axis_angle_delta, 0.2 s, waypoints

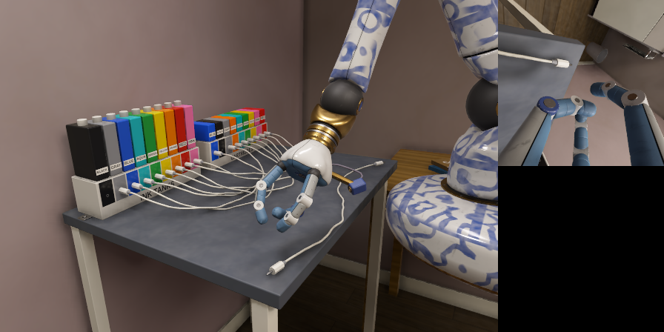R 322 350 81, 11 71 -69, 10 68 72, 23, tips 0 12 128, 20 12 147, -20 11 147. Base. Camera 36 803 352, 57 -76 -31, -81 -59 -4

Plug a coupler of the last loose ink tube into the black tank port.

position: -0.8 0.4 -0.7; rotation: 0.14 0.15 0.98 1.5; gripper: 2.2; thumb: 0.0 -0.1 0.2; index: 0.0 0.1 0.0; middle: 0.0 0.0 0.0
